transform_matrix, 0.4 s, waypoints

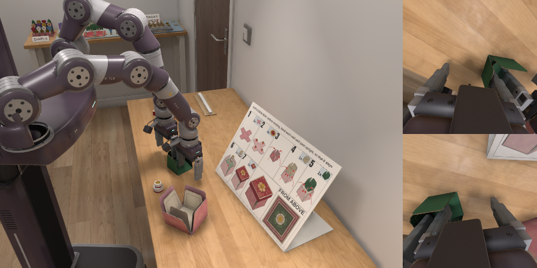R 465 74 27, -1 0 -100, 66 -75 -1, 94. L 371 177 50, 1 0 -100, 66 -75 0, 94. Base. Camera 551 -922 835, -3 84 -55, 100 4 -1
right matrix: 0.751 0.660 -0.012 0.465 0.660 -0.751 -0.002 0.074 -0.010 -0.006 -1.000 0.027; gripper: 0.094
left matrix: 0.750 0.661 0.007 0.371 0.661 -0.750 0.001 0.177 0.005 0.004 -1.000 0.050; gripper: 0.094
base: 0.000 0.000 0.000

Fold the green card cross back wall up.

right matrix: 0.751 0.660 -0.008 0.462 0.660 -0.751 -0.003 0.076 -0.008 -0.003 -1.000 0.014
left matrix: 0.751 0.661 0.002 0.370 0.661 -0.751 0.002 0.176 0.003 0.000 -1.000 0.055
